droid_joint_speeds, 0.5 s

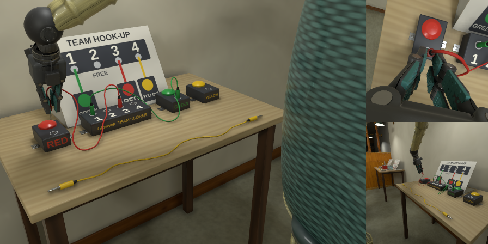R joints 118 -18 57 74 -70 -59 87, 727 387 149, 33 0 -95, -4 -100 -2, 12. Torso joints 588. Camera -206 616 513, 73 -53 -43, -60 -80 -1

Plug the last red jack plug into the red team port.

[-0.04, -0.02, 0.01, -0.01, -0.11, -0.03, -0.02, 1.00, 0.000]
